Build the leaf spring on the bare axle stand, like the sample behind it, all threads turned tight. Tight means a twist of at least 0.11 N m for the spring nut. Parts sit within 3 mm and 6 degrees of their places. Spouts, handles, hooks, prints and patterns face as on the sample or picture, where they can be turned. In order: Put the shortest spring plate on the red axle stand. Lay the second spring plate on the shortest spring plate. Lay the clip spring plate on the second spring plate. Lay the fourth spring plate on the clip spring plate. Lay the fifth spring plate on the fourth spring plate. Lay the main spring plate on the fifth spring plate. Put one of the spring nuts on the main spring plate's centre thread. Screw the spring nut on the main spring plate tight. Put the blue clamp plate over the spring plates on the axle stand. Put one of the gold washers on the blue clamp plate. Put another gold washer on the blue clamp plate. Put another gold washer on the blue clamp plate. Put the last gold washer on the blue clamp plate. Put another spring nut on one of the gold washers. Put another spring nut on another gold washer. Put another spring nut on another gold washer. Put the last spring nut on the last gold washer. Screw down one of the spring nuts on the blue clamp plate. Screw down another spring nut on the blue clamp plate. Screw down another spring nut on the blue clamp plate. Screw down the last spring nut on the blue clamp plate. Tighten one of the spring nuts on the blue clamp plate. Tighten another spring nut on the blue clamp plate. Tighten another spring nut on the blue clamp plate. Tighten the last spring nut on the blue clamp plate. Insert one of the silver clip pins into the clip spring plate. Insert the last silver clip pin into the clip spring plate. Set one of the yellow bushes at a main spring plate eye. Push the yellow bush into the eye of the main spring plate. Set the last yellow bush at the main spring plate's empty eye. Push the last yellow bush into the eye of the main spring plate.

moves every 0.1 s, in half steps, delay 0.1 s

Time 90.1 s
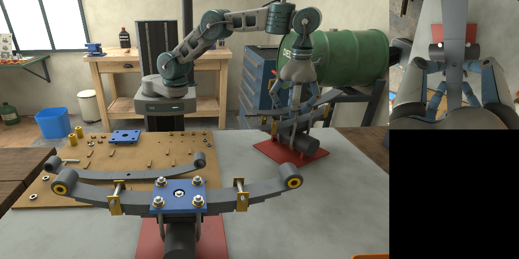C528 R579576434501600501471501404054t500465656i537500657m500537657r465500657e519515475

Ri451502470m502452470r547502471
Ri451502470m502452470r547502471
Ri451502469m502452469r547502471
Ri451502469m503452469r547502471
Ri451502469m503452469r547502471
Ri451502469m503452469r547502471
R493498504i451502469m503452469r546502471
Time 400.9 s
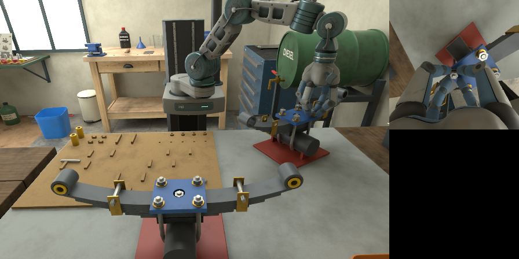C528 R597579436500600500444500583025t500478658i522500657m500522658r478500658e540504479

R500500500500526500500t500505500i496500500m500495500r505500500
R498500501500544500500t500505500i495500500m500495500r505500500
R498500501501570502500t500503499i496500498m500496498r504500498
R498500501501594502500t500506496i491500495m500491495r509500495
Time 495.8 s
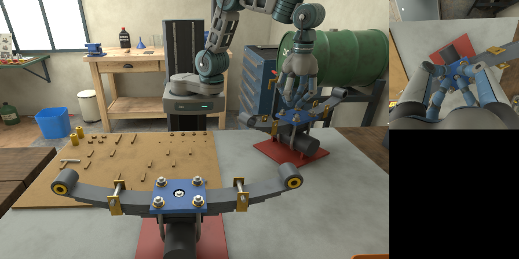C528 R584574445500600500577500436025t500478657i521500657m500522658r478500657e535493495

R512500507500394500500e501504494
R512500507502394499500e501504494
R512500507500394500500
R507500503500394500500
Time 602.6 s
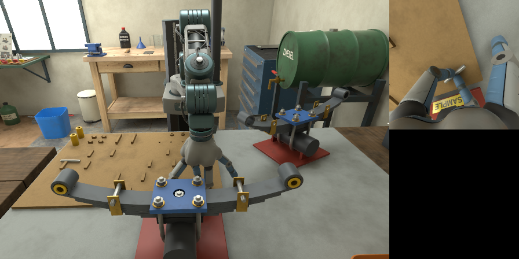C528 R503614384500600500535500406002t500490658i607500650m500511658r393500651e500514448

R516502487500538500500
R517502489500536500500
R514502489500536500500
R514502489500536500500
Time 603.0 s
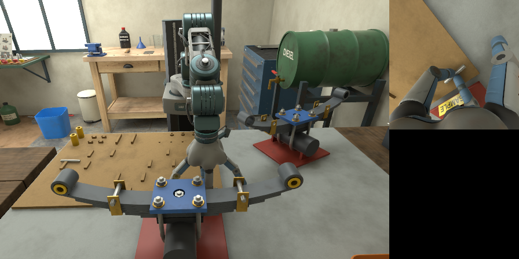C528 R507614382500600500508500400002t500490658i607500650m500511658r393500651e502517446

R514502489500536500500
R515502490500536500500
R514502489499536498500
R514502489499536498500
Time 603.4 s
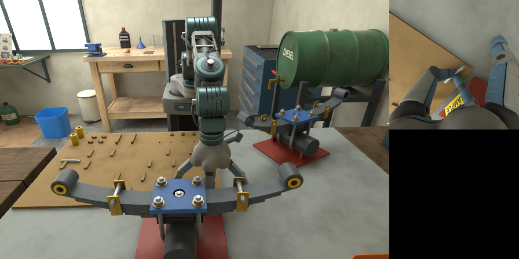C528 R510614379500600500481500402002t500490658i607500650m500511658r393500651e504519445

R516502487500536500500
R517502489500536500500
R517502489500536500500
R514502489500536500500
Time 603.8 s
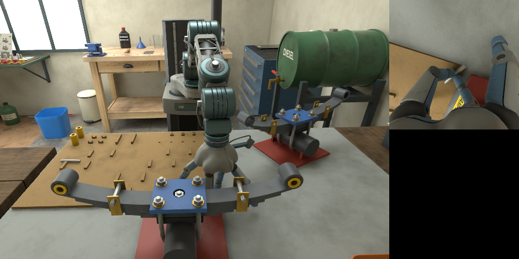C528 R513614377500600500455500411002t500490658i607500650m500511658r393500651e506522444

R514502489500534500500
R512502490500528500500
R511502491500520500500
R511502491500514500500
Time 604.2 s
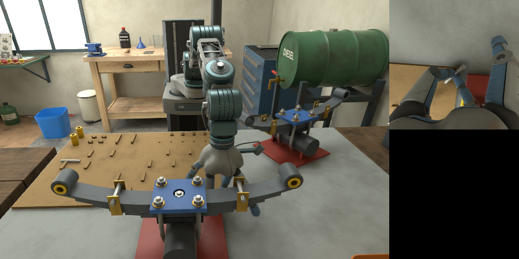C528 R515614375500600500435500424002t500490658i607500650m500511658r393500651e508525443

R511502491499510498500
R507502493499506498500
hold
hold
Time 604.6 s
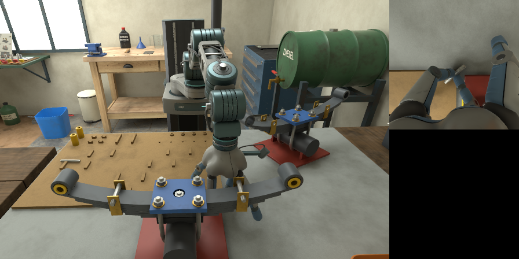C528 R517614373500600500430500428002t500490658i607500650m500511658r393500651e509527442

hold
R503502498
R505502497
R504502495
hold
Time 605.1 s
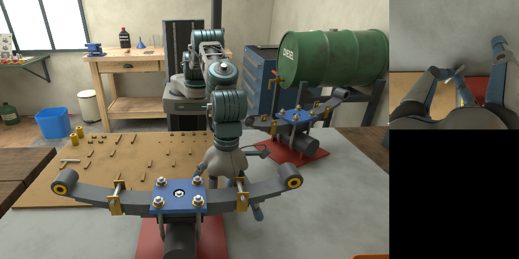C528 R518614373500600500430500428002t500490658i607500650m500511658r393500651e509528441

hold
hold
Rt500502499m500496498
Rt500499500m500499500
Rt500498500m500502500
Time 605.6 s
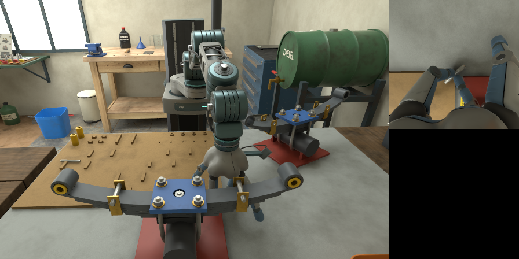C528 R518614373500600500430500428002t500490658i607500650m500511658r393500651e509528441

Rt500496500m500504500
Rt500493499i505500497m500508499r495500497
Rt500492500i509500494r490500493
Rt500496500i510500493m500504499r489500492
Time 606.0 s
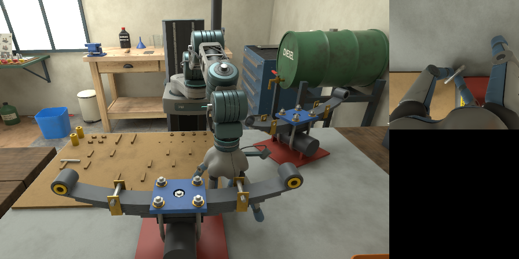C528 R518614372500600500430500428010t500486658i608500650m500515658r393500650e509528441

Ri509500493m500501500r490500492
R500500500i507500495r493500495
hold
R500502500i503500498r497500498
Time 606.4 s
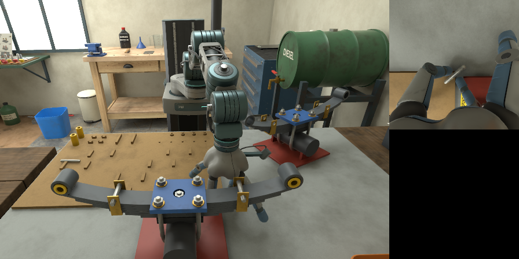C528 R518614372500600500430500428018t500482658i618500642m500519658r381500642e509528441

R502504499i504500497r497500497
R503506498
R503506498
hold
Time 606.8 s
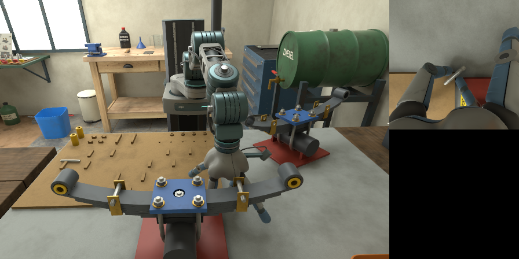C528 R518615372500600500430500428018t500482658i623500639m500518658r377500639e509529441

hold
R500500500
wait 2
Rt500505500m500495500
R500498500
Rt500505500m500494500
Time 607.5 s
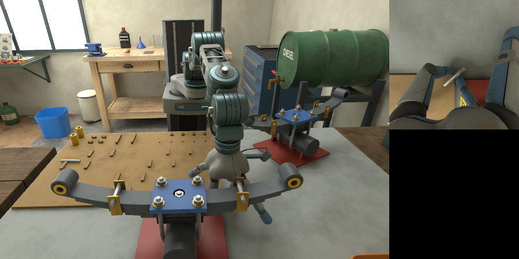C528 R519615372500600500430500428014t500484658i624500638m500517658r376500638e509529441

Rt500505500m500494500
Rt500505500m500494500
Rt500503498m500496497
Rt500506496i497500502m500490494r501500502
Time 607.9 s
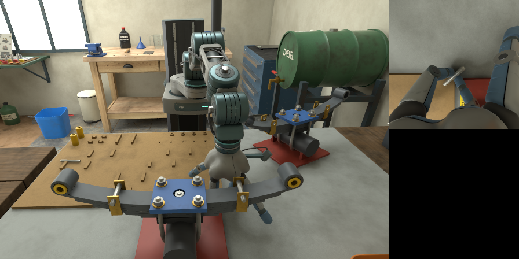C528 R519615372500600500430500428006t500488659i624500638m500513659r376500638e509529441

Rt500509494i494500506m500484490r504500504
Ri493500506m500484490r507500506
Rt500509495i493500505m500484491
Ri493500505r507500505
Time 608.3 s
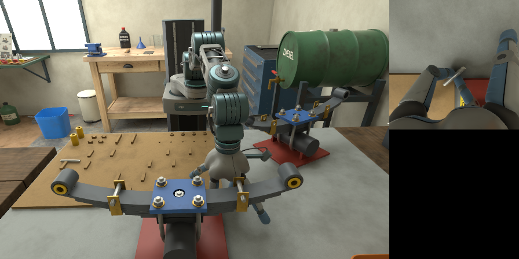C528 R519615372500600500430500428004t500488657i618500643m500512657r381500642e509529441

Ri493500505r507500505
R500498500i493500505r507500505
R500490500i493500505r507500505
R500482500i493500505r507500505
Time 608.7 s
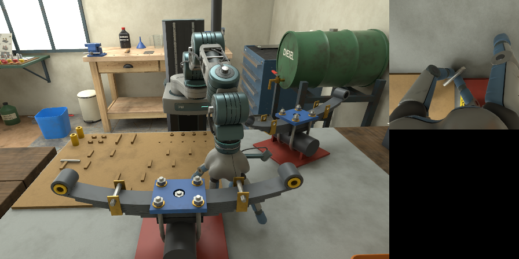C528 R519615372500600500430500428004t500488657i610500649m500512657r388500647e509529441

R500474500i493500504r507500504
R500472500r507500504
R500482500r508500504
Ri496500502r508500504
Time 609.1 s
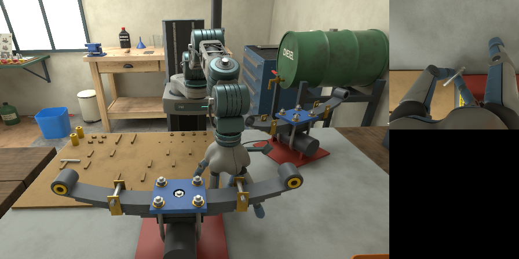C528 R519610372500600500430500428004t500488657i603500653m500512657r396500652e509527441

hold
Ri496500502
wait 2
R493498504t500513493m500478487r499500500
R487494513500502500500t500515492i499500500m500476485
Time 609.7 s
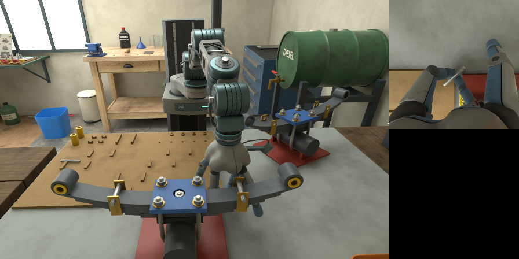C528 R519610372500600500430500428004t500488657i599500655m500512657r403500656e509527442

R473484529500504500500r499500500
R463472543501506502500r501500500
R459452555501508502500e494438547
R464436562502508499500
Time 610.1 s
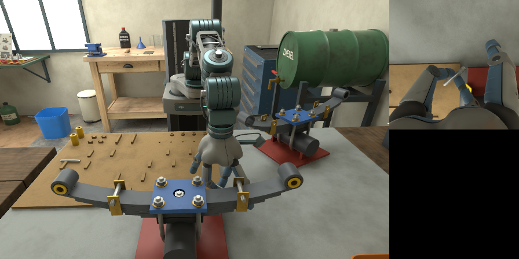C528 R514607377500600500429500430004t500489657i598500656m500512657r402500656e507519446

R480418561502508499500
R494408554501510502500
R505404549501510502500
R511402547503508501500
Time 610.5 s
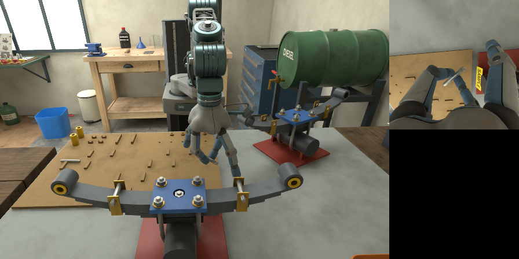C528 R509590390500600499424500435004t500489657i598500655m500512657r403500656e507505460

R515404550503508501500
R524412556503510501500
R541426564503510501500
R554442570503510501500
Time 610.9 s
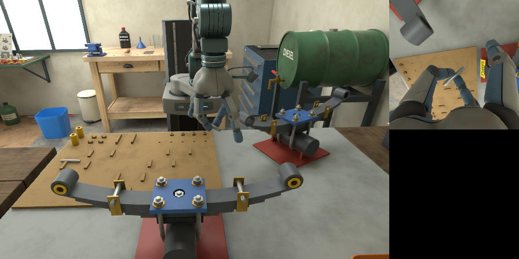C528 R512570401500600500420500440004t500489657i598500655m500512657r403500656e509497473

R567462571503510501500
R576480574503510501500
R580494572503510501500
R582500571500510500500
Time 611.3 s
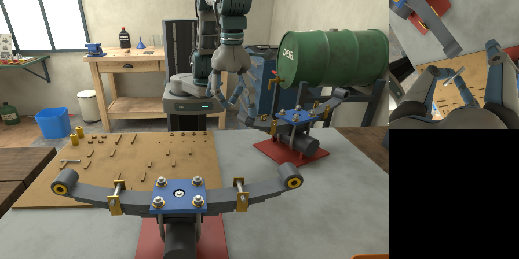C528 R526562416500600501416500446004t500489657i598500655m500512657r403500656e515492487

R580504570500508500500
R579510568502508499500
R567534557502508499500
R553560542
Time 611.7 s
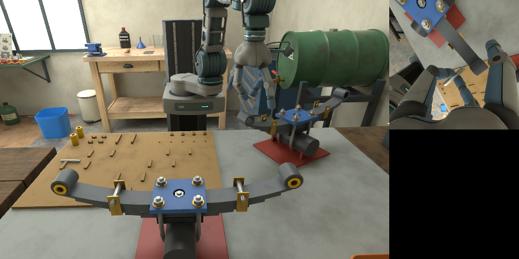C528 R543563431499600500412500452004t500489657i598500655m500512657r403500656e521490498

R530570521502502499500
R510564505
R499542498500500500500
R498522501
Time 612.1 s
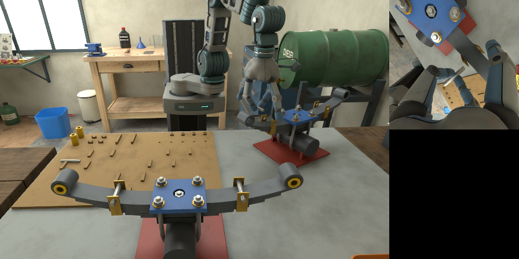C528 R551576436499600501411500454004t500489657i598500655m500512657r403500656e525491499

R501508502
hold
hold
hold
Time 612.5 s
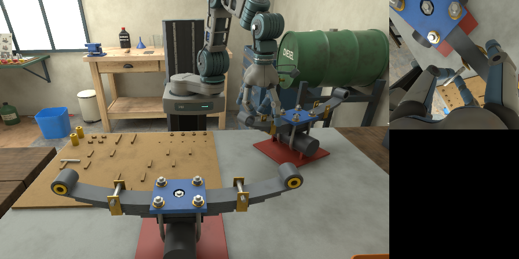C528 R551579436499600501411500454004t500489657i598500655m500512657r403500656e525491499

hold
R501506497
R501510494
R503508491
R505504490
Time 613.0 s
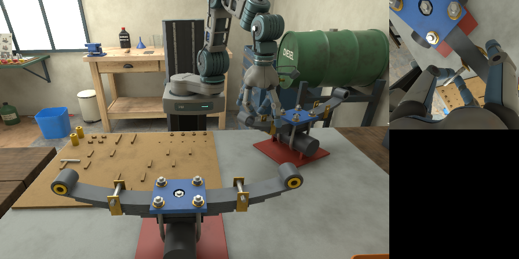C528 R551580436499600501411500454004t500489657i598500655m500512657r403500656e525491498

R503500493
hold
hold
hold
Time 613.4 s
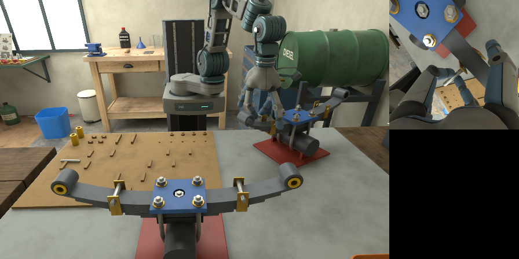C528 R552581434499600501411500454004t500489657i598500655m500512657r403500656e526492496

R503500493499500498500
R506500487495500496500
R506502487487500494500e502498518
R503502493479500490500
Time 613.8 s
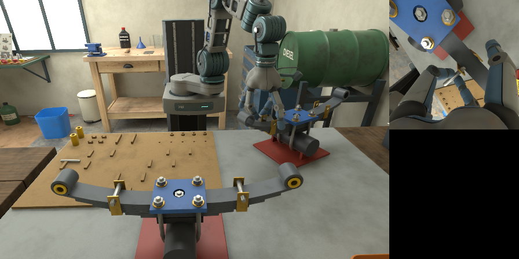C528 R553581432501600498411500454004t500489657i598500655m500512657r403500656e526492496

R502502499479500490500
R499502498485500491500
R502502499492500495500
hold
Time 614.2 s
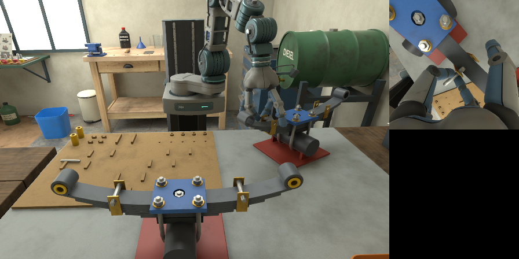C528 R553582431508599486411500454004t500489657i598500655m500512657r403500656e524490503

hold
hold
Rt500507496m500487493
Rt500499500m500499500
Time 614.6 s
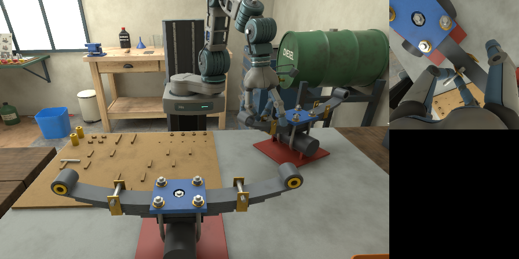C528 R553582431508599485411500454004t500489657i598500655m500512657r403500656e524490504

Rt500498500m500502500
Rt500496500m500504500
Rt500494499i508500496m500507499r492500496
Rt500494500i517500491r486500492
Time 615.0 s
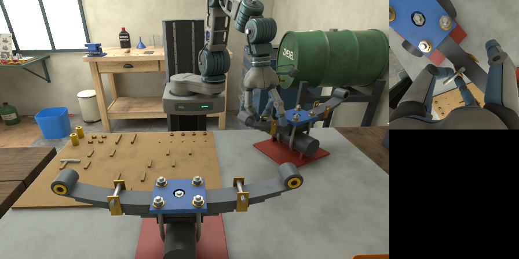C528 R553582431508599485411500454010t500485657i598500655m500515658r403500656e524490504

Ri518500489m500504500r481500488
Ri516500489r483500489
Rr487500491
Ri506500494r491500493
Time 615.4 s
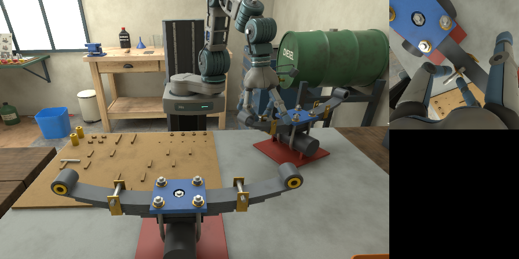C528 R553582431508599485411500454020t500480657i617500644m500519657r384500644e524490504

R496500505497500499500i506500495r494500495
R490504518496500498500
R485504529493500497500
R482504531493500497500
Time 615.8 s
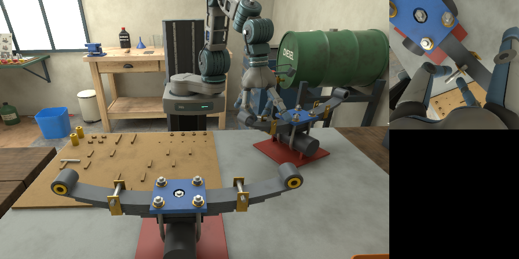C528 R552582434509598483411500454020t500480657i623500639m500520657r376500638e524490506

R486504523495500496500
hold
hold
R500500500
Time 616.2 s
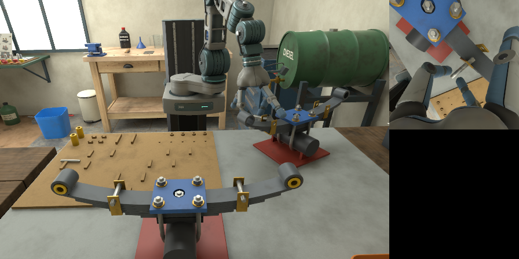C528 R550583438511597480411500454020t500480657i624500638m500520657r376500638e522489513

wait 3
R500502500
R499504503
hold
hold
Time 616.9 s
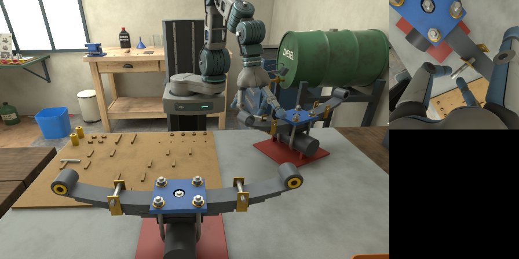C528 R550583438511597480411500454020t500480657i624500638m500520657r376500638e522489512

hold
Rt500504500m500495500
hold
Rt500504500m500495500
Rt500505500m500495500
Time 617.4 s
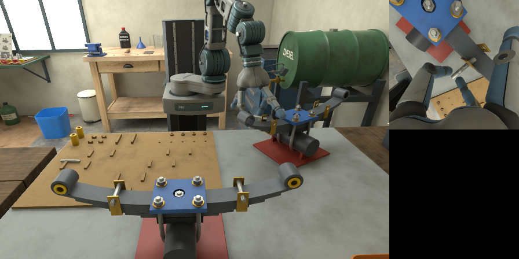C528 R550583438511597480411500454015t500483657i624500638m500517658r376500638e522489513

Rm500495500
Rt500505500m500495500
Rt500503498m500494497
Rt500512493i497500502m500480488r503500503
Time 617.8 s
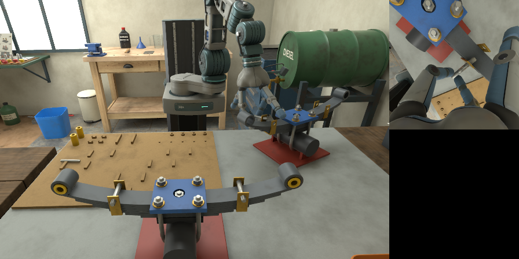C528 R550583438511597480411500454007t500487658i624500638m500513658r376500638e522489513

Rt500520487i494500505m500469477r506500506
Rt500523485i493500506m500466474
Ri493500505r507500506
Ri493500505r508500506
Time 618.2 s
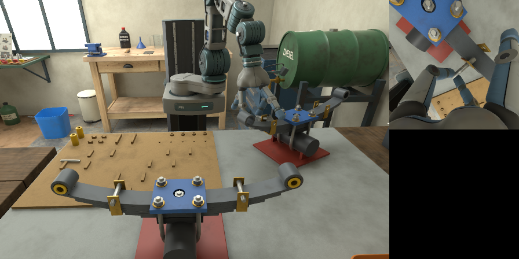C528 R550583438511597480411500454003t500488656i619500642m500511657r380500642e522489513

Ri493500505r508500506
Ri493500505
Ri493500505r506500504
R501498497504500502500i493500504r505500503
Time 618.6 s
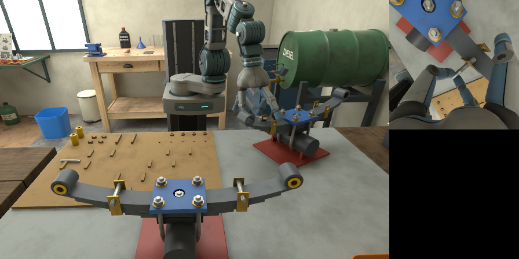C528 R550583438511597480411500454003t500489656i611500648m500511657r389500648e522489513

R502496496509500506500i493500504
R505492492515500509500i492500504r504500502
R507490488522500512500i492500504r504500502
R505490485524502511500r505500503
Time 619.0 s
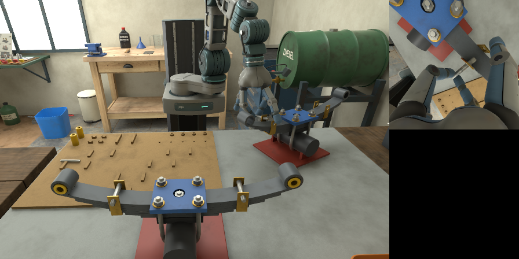C528 R550582437507599487411500454003t500489656i603500653m500511657r394500652e523489508

R506492487521500510500r505500503
R506494487514500507500
R508496483
R507498486503500501500
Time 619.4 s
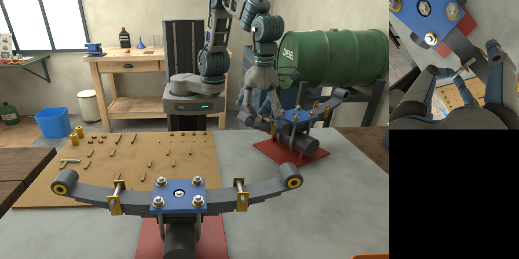C528 R551581435499600502411500455003t500489656i598500655m500511657r399500655e526492497

hold
hold
R500500500
hold
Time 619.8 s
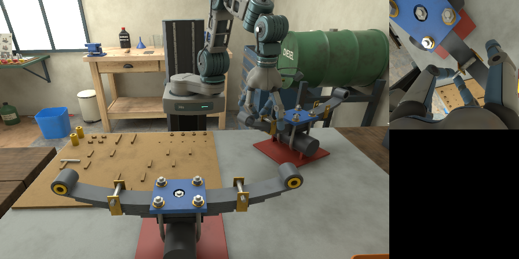C528 R552581433499600503411500455003t500489656i598500656m500511657r400500655e527492495

hold
R500500500497502499500
R501500497494502499500
R504500495496502498500
R505500492
R503500491
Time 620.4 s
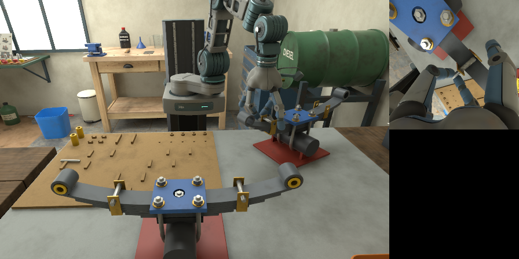C528 R553581432500600500410500456003t500489656i598500656m500511657r400500655e527492495

R503500493
R502500496
hold
hold
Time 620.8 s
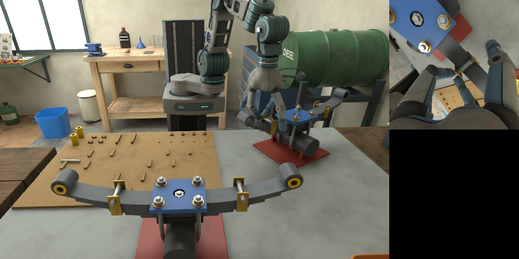C528 R554581431500600501410500456003t500489656i598500656m500511657r400500655e527493494

hold
Rt500511494m500482489
Rt500499500m500501500
Rt500498500m500502500
Rt500496500m500504500
Rm500503499
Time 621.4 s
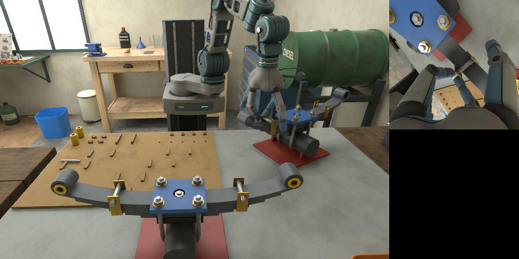C528 R554581431500600500410500456007t500487657i598500656m500513657r400500655e527493494

Rt500497500
Ri510500495m500503500r491500495
Ri518500490m500503501r486500492
Rt500499501i518500489r487500491
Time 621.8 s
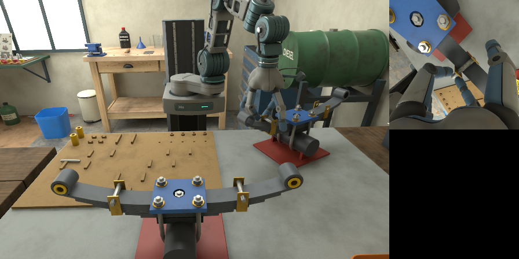C528 R554581431500600500410500456013t500483656i599500655m500516657r399500655e527493494

Rt500499501i514500490r490500493
Ri509500493r493500494
Ri508500493m500501500r494500495
Ri506500495r494500495
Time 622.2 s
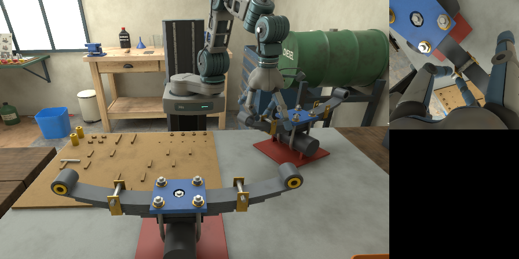C528 R554581431500600500410500456017t500482657i618500644m500518657r385500646e527493494

Rr495500495
Ri502500498r495500495
hold
hold
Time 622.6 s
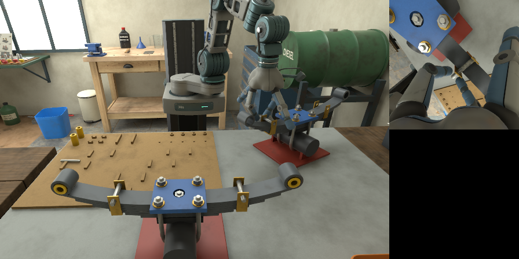C528 R554581431500600500410500456017t500482657i624500638m500518657r379500640e527493494

R495500508500498500500
R489500516
R488498522500498500500r499500500
R490498518500498500500
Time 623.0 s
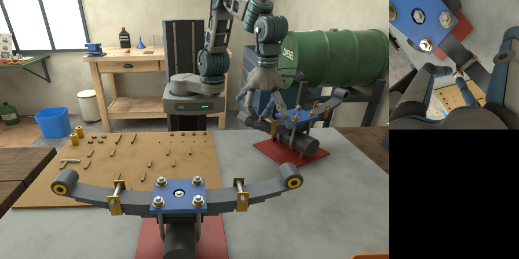C528 R553581433500600500411500455017t500482657i624500638m500518657r377500638e527492496

R495500510
hold
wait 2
Rt500505500m500495500
hold
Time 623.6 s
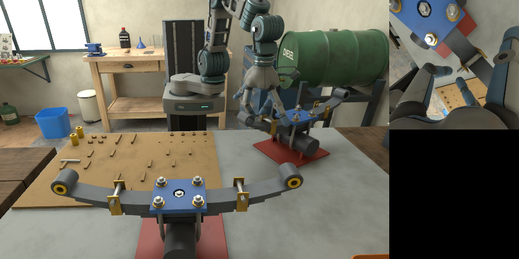C528 R551581435500600500411500454017t500482657i624500638m500518657r376500638e526491498

Rt500505500m500495500
Rt500505500m500495500
Rt500505500m500495500
Rt500505500m500495500
